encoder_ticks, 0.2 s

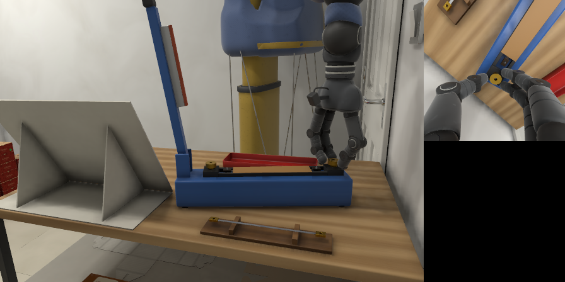R joints 31 89 -55 87 -66 0 -63, 500 -859 109, 0 0 -100, -87 49 0, 26, tips 0 -25 177, 15 23 178, -15 23 178. Torso joints 909. Base. Camera 694 -1597 356, -57 78 -27, 81 58 -4
2404,3063,1426,3038,1293,2049,1334,26,0,-25,177,15,23,178,-15,23,178,909,0,0,2048

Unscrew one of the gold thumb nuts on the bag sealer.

2397,3063,1433,3037,1292,2051,1599,26,0,-25,177,15,23,178,-15,24,178,909,0,0,2048
